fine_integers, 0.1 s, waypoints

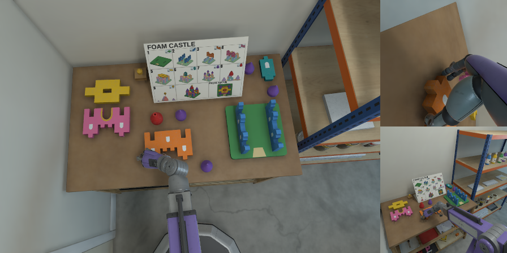R 654 -89 841, 48 -18 -86, 36 93 0, 79, tips 15 1 122, 24 96 121, 6 94 123, -9 31 78, -18 32 70. Base. Camera 395 -154 2004, 25 -12 -96, -44 -90 0
65356,-8941,84073,4701,25646,-1329,7876,1523,124,12228,2383,9557,12141,628,9444,12301,-876,3127,7793,-1795,3209,6987,0,0,0

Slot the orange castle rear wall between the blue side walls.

65322,-8989,83901,4756,25636,-1343,8009,1521,44,12226,2443,9629,12130,631,9393,12301,-914,3112,7635,-1742,3221,7119,54,53,0
